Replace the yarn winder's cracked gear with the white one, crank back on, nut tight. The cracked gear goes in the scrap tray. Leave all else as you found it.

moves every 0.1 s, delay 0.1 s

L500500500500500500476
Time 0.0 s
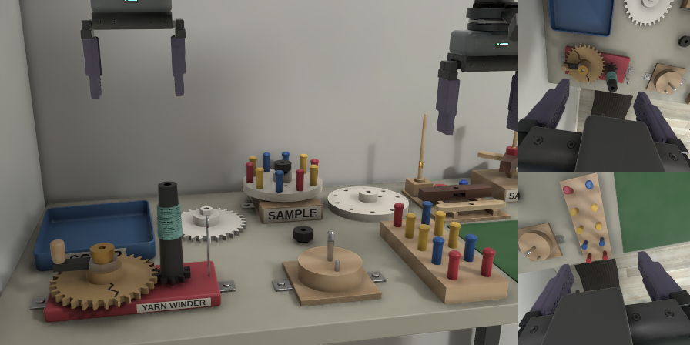C518 R578544436500600500599500517094e645487375 L463531429500600500599500517094e522485361

L498501498500502500500
L495503494500504500500
L490505487500508500500
L484508480500513500500
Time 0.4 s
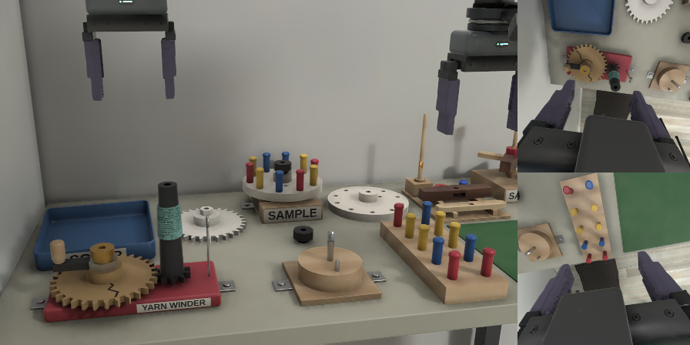C518 R578544436500600500599500517094e645487375 L461531427500600500599500512073e522485360

L480510477500516500500
L480510476500516500500
L484507481500513500500
L490505487500509500500
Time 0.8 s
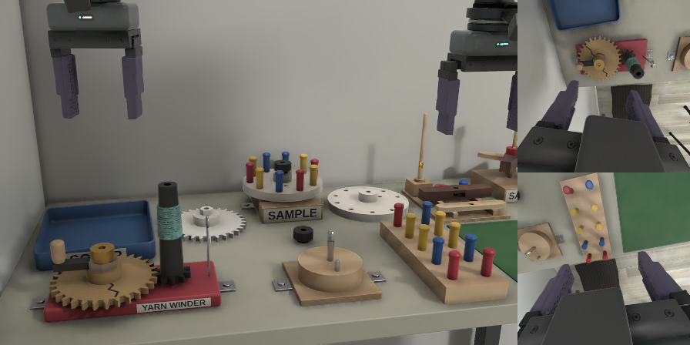C518 R578544436500600500599500517094e645487375 L453536417500600500599500489070e521486358

L494503493500505500500
hold
L499500499500501501500
hold
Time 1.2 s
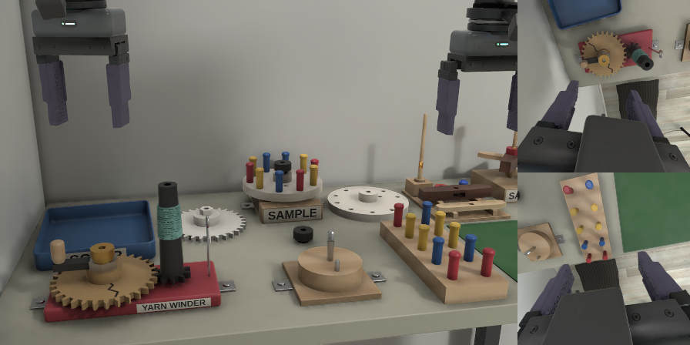C518 R578544436500600500599500517094e645487375 L451537414500600500598500482070e520486357

L500500500
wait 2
L500500499
L500500496500499500500 B501500499
L500500493 B503501497
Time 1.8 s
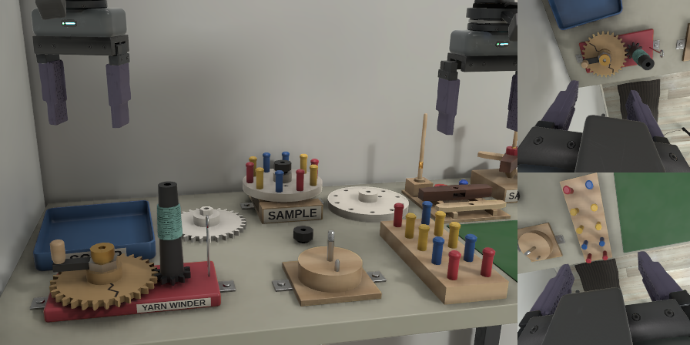C518 R578544436500600500599500517094e645487375 L451537414500600500598500482070e520486357

L499500491500499500500 B504501495
L498500489500499500500 B505501494
L499500486500498500500 B507501493
L499500484 B508501491
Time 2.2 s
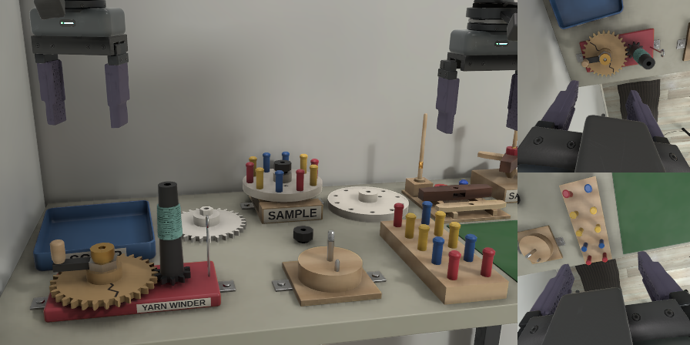C518 R578544438500600500599500516094e645487376 L450537413500600500598500482070e521486358

L498500482500498500500 B509501490
L498501478 B510502489
L497500476500497500500 B511502488
L497499475500497500500 B512502486
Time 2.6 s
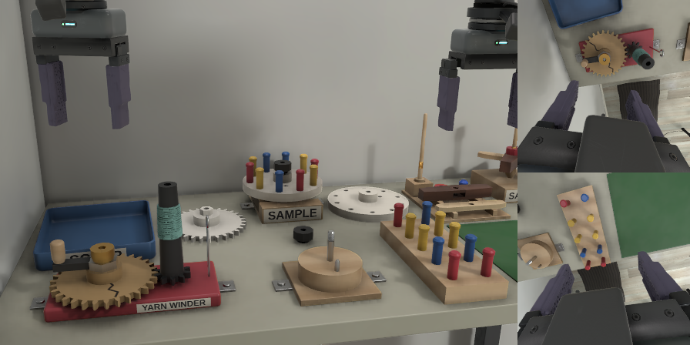C518 R580544442500600500599500513094e644487378 L451537413500600500598500482070e524488361

L498500473499497500500 B513502485
L498500471500497500500 B513502485
L497500469500497500500 B514502484
L497501468499497500500 B515503483
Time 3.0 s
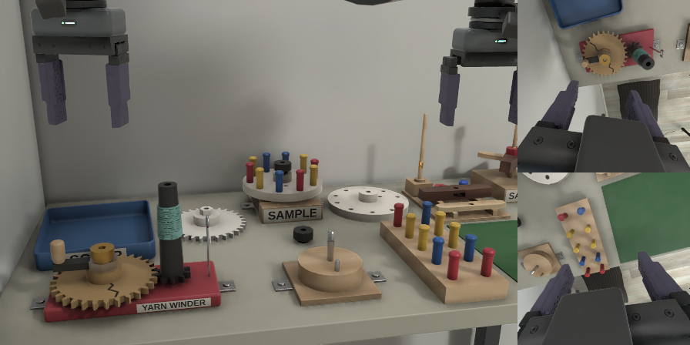C518 R583544449500600500600500507094e644487383 L451536413500600501598500482070e528489367

L497500468500497500500 B515503483
L497500467500496500500 B515503483
L498501465500496500500 B516502482
L497500465500496500500 B516502482
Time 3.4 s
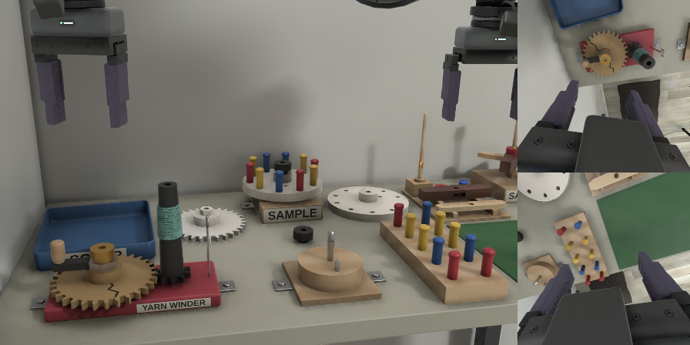C518 R586544456500600500600500503094e644487386 L450537413500600500598500482070e531489373

L497499466499496500500 B516503482
L496500465499496500500 B516503482
L496500466500497500500 B516503482
L498500467500497500500 B516502482
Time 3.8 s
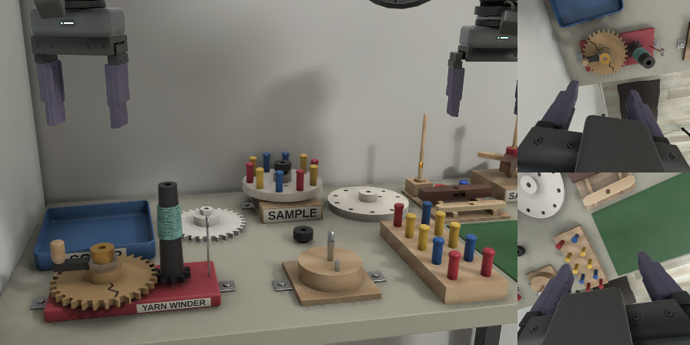C518 R591544463500600500600500497094e644487390 L450537413500600500599500483070e534489381

L497500467500496500500 B516502483
L497500468500497500500 B515502483
L497500470499497500500 B514503484
L497500471499497500500 B513503485
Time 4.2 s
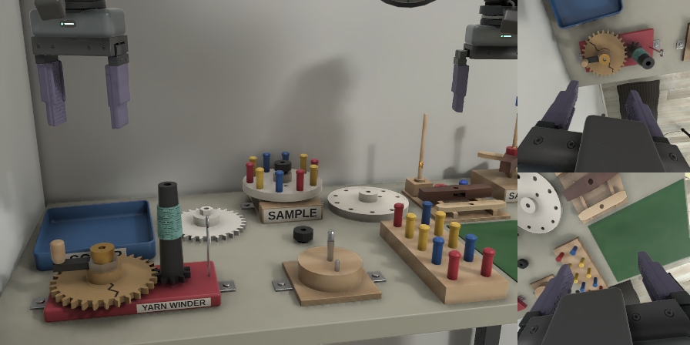C518 R596544471500600500600500491094e645487395 L451537413500600501598500482070e538489394

L497500472500497500500 B513502486
L498500475500497500500 B512502486
L499500477500497500500 B511502487
L498500478 B510501489
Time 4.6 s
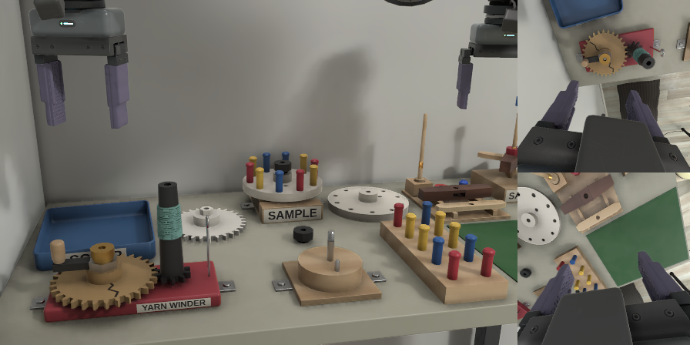C518 R599544476500600500599500487094e645487398 L451537413500600500598500482070e539489400

L498500481499498500500 B509501490
L499500483 B508501491
L498500485500499500500 B507501493
L498500489500499500500 B505501494
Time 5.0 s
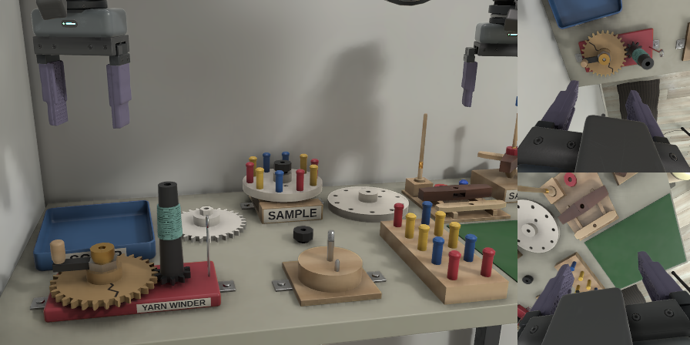C518 R603544480500600500599500484094e646487401 L451537413500600500598500482070e540489406

L499500492500499500500 B504501495
L499500493500499500500 B503501497
L500500497 B501501498
hold
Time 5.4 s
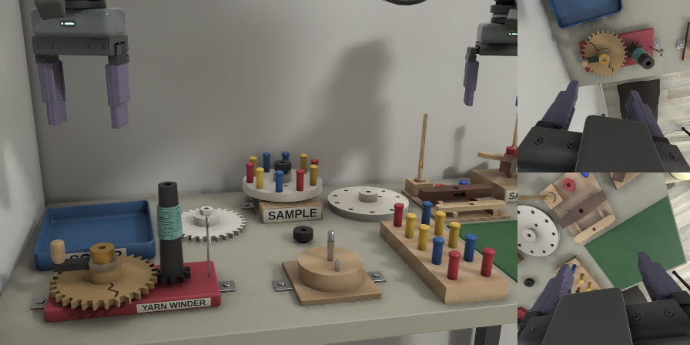C518 R604544482500600500598500482094e646487402 L450537413500600500598500482070e540489410

hold
hold
hold
hold
R500502500 L500502500
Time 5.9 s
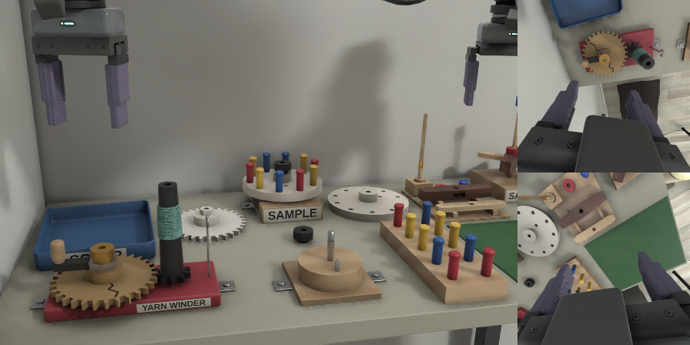C518 R604544482500600500598500482094e646487402 L450537413500600500598500482070e540489410

R500508500e500508500 L500508500e500508500
R500516500e500517500 L500516500e500517500
R500519499e500521500 L500519500e500521501
R500516500e500518500 L500516500e500518501
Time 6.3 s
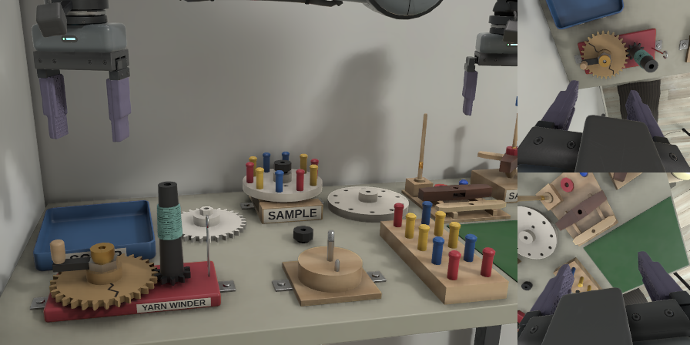C518 R604550482500600500598500482094e646493402 L450543413500600500598500482070e540495410

R500510500e500511500 L500510500e500511500
hold
hold
hold
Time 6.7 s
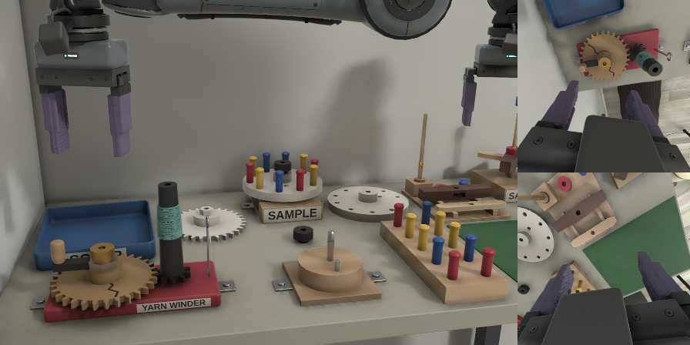C518 R604553482500600500598500482094e646496402 L450545413500600500598500482070e540498410

hold
hold
L500503500500505500470
L500507500500512500500
L500513500500522500500
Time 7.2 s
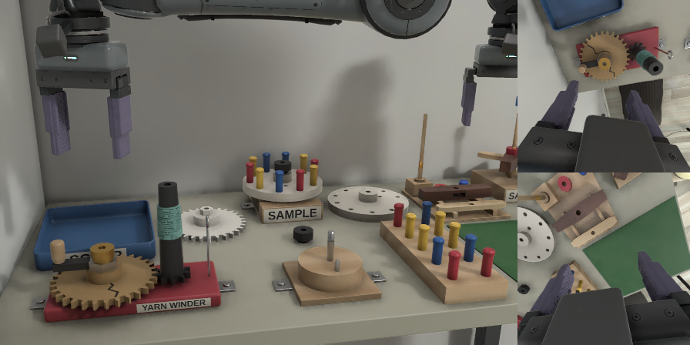C518 R604553482500600500598500482094e646496402 L450546413500600500597500476070e540498410

L500519501500532500500
L500522501500537500500
L500523501500539500500
L500524500500540500500
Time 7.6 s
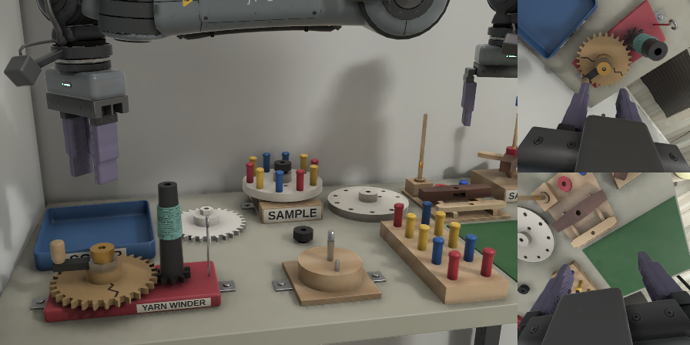C518 R604553482500600500598500482094e646496402 L450555414500600500574500433040e539498409

L500524500500540500500
L501523500500538500500
L501520501501535500500
L500514501501525500500
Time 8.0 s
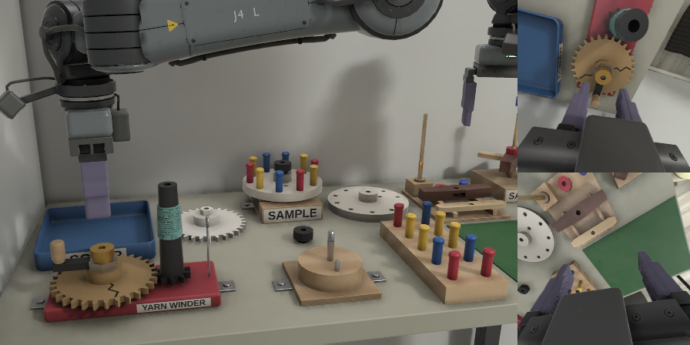C518 R604553482500600500598500482094e646496402 L451566414500600499522499403040e536498402

L499508500500514500500
L500504500500506500500
L501502500501502500500
hold
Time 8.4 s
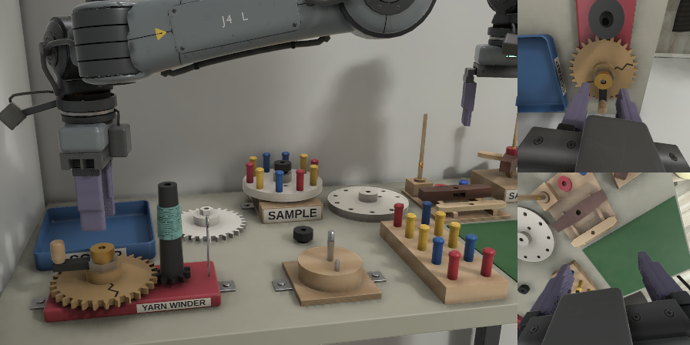C518 R604553482500600500598500482094e646496402 L451569414500600500502500400040e533498398

L500500500500500500500
hold
hold
L500504500500502500500
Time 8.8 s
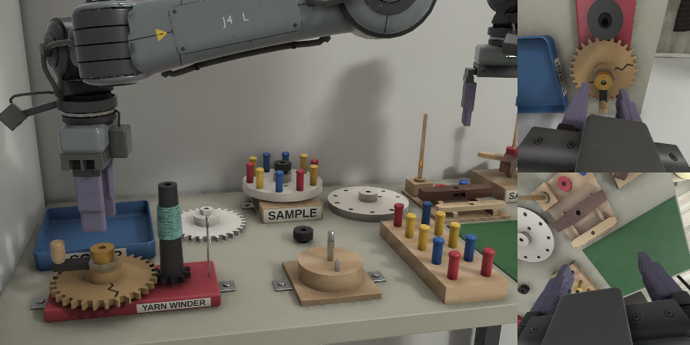C518 R604553482500600500598500482094e646496402 L451569414500600500502500400040e533498398

L500508500500505501500
L500513500500510501500
R500500500 L500518500500513500500
L499518500500512500500
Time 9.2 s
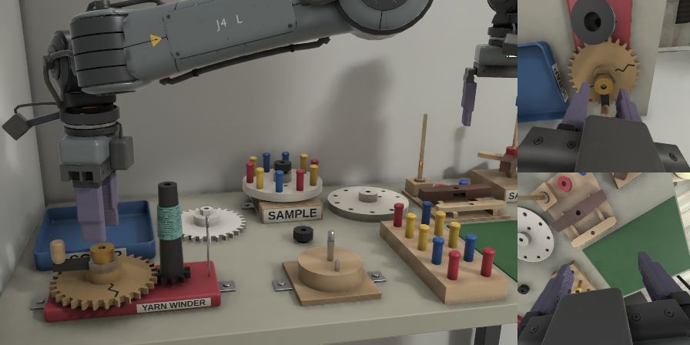C518 R604553482500600500598500482094e646496402 L451574414500600500491500400040e532497394

L499514500500509500500
L501512500500505500500
L501511500
L500506500
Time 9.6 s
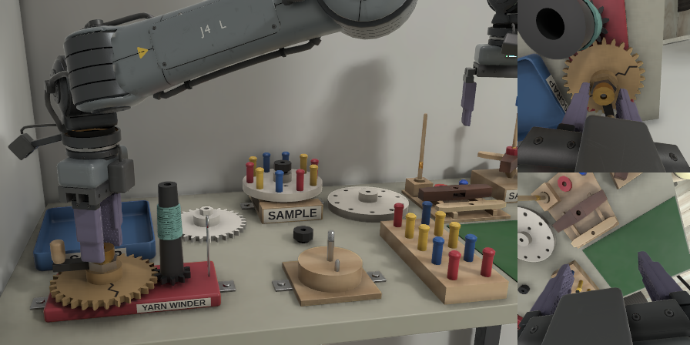C518 R604553482500600500598500482094e646496402 L451580414500600500479500402040e527496388

hold
hold
L500500500500500500460
hold
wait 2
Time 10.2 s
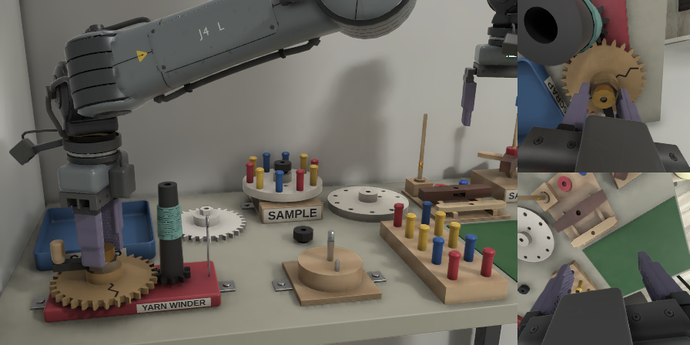C518 R604553482500600500598500482094e646496402 L451581414500600500479500402040e527496387

hold
hold
hold
hold
L500500500500493500500
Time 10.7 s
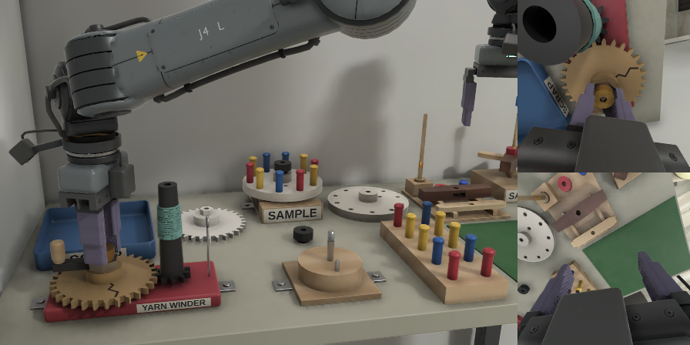C518 R604553482500600500598500482094e646496402 L451581414500600500479500402028e527496387

L500500500500480500500e509503512
L500499500500465500500
L500499500500454500500
L500499500500448500500
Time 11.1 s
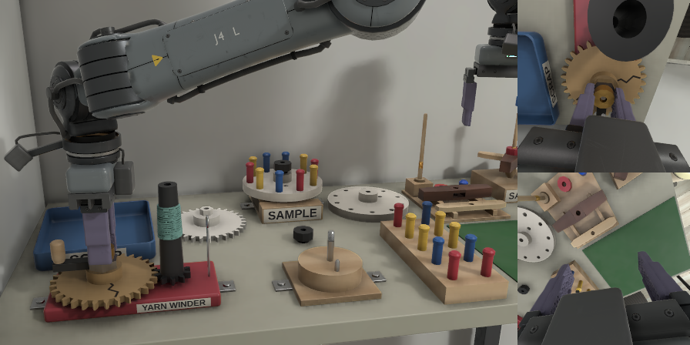C518 R604553482500600500598500482094e646496402 L451581414500600500518500402028e530497391

L500499500500446500500
L500499500500446500500
L500499500500446500500
L500499500500446500500e507501520
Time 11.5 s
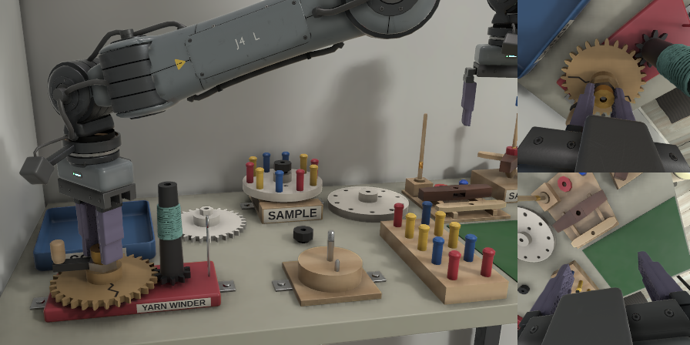C518 R604553482500600500598500482094e646496402 L451581414500600500585500447028e535498399

L500499500500446501500
L500499500500446501500
L500499500500446500500
L500499500500445501500
